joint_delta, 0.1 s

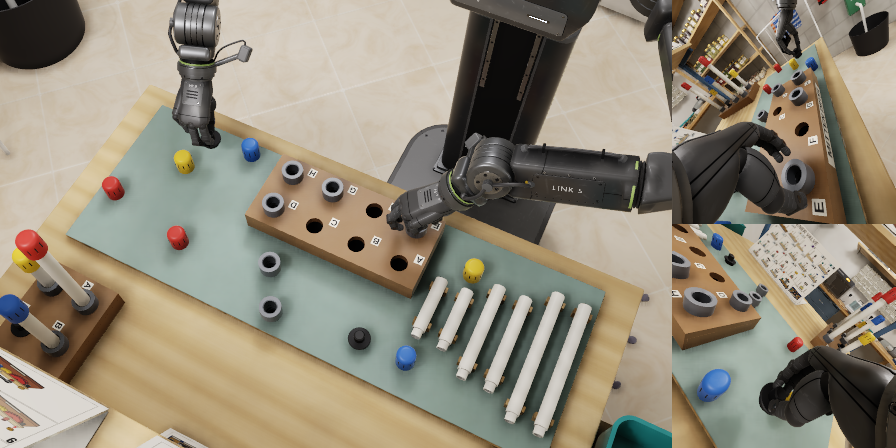R joints -1 88 -18 109 75 -36 9, 456 -409 86, -1 0 -100, 97 26 -1, 10, tips 13 27 104, 20 50 105, 5 49 105, -8 34 48, -18 34 43. L joints 80 35 -100 112 59 -44 28, 454 -2 89, 0 0 -100, -50 86 0, 45, tips 12 -8 105, 20 -66 105, 5 -67 106, -9 -36 48, -19 -35 44. Torso joints 739. Base. Camera 996 155 1155, -40 -23 -89, -45 89 -3

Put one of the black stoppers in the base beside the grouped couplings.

R619345504566342296601490t502516494i498490496m500492496r500500500l500500500 L523488514463544490486502t500500500i500497500m500497500r500501504l500501503 T501 B500500500
